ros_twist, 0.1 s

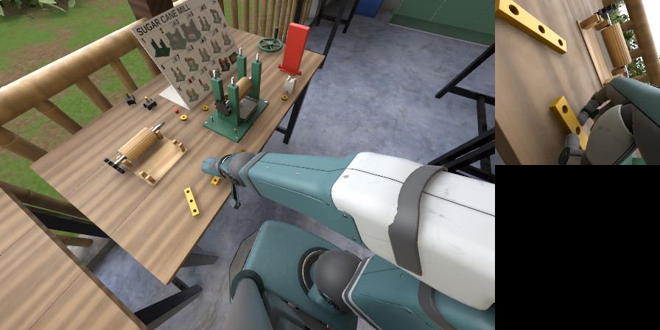R 199 402 760, 35 5 -94, -11 99 1, 7, tips 18 31 107, 18 61 109, 6 45 63. Base. Head 26 61. Camera -1 202 1286, 44 21 -87, 44 -90 0

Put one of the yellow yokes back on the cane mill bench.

twist: {linear: {x: 0.000, y: 0.000, z: 0.000}, angular: {x: 0.00, y: 0.00, z: 0.00}}
gripper: {position: 0.000}
thumb: {thumb_x: 0.000, thumb_y: -0.040, thumb_z: 0.020}
index: {index_x: -0.010, index_y: 0.050, index_z: 0.040}
middle: {middle_x: 0.000, middle_y: 0.000, middle_z: 0.000}
cmd_vel: {linear: {x: 0.000, y: 0.000}, angular: {z: 0.00}}
head: {pan: 0.00, tilt: 0.00}
